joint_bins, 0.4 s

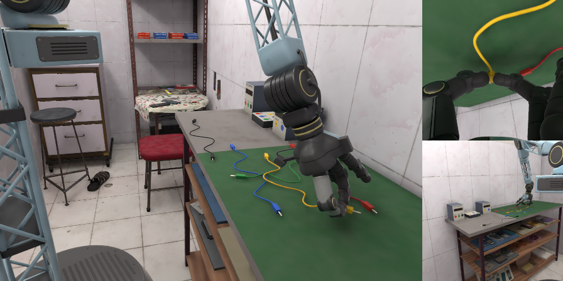R joints 41 64 -25 100 -52 -19 -9, 457 -691 886, 25 -45 -86, 94 32 11, 5, tips 0 -17 157, 30 112 167, 0 11 160, -30 111 168. Torso joints 686. Camera -101 -922 1242, 58 72 -37, 78 -62 2

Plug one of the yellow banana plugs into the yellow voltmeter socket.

130 121 131 131 122 131 130 0 128 128 128 128 123 131 128 129 128 128 121 132 128
